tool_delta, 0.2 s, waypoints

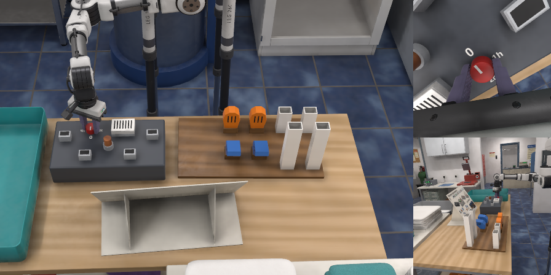R -337 1440 1270, 0 100 0, -93 0 38, 32. Base. Camera 1541, 2 76 65, 100 -3 0

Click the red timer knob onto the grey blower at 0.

R499499497499499500490 B500500500
